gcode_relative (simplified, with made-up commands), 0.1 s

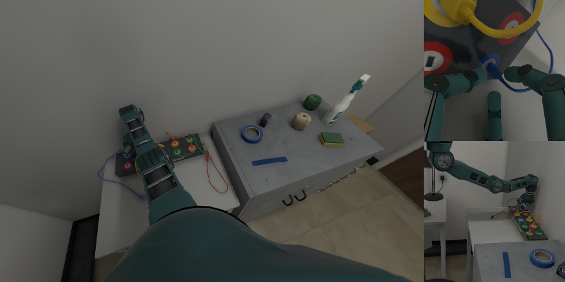R 611 293 85, -4 65 -76, -8 75 65, 28, tips 0 -19 152, 20 11 152, -21 12 153. Base. Camera 103 -17 712, 59 -14 -79, -23 -97 0

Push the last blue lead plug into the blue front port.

G91 G1 X0.0 Y-2.0 Z3.5 A0.0 B0.0 C0.0 S25.9
M100 (thumb) 0.0 -1.3 0.7
